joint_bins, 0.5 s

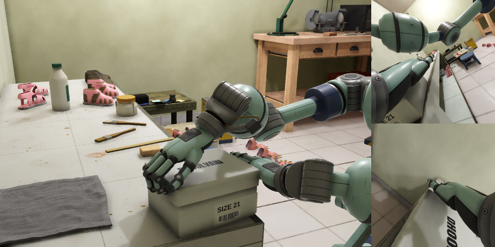R joints 79 14 -45 59 27 -79 35, 784 -158 716, 18 -1 -98, 98 -12 18, 0, tips 65 96 80, 23 80 104, 5 84 111, -13 78 106. L joints 80 9 -74 59 131 -60 -67, 577 -138 658, -10 -49 -87, 15 86 -50, 28, tips 55 -104 74, 26 -141 100, 4 -153 102, -17 -145 97. Torso joints 18. Camera 1169 377 1070, -58 -76 -30, -80 60 0

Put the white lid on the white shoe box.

127 125 128 119 130 130 124 0 128 128 128 128 127 128 128 128 128 128 128 128 125 124 129 120 129 122 127 76 128 128 128 128 128 128 128 128 128 128 128 128 128
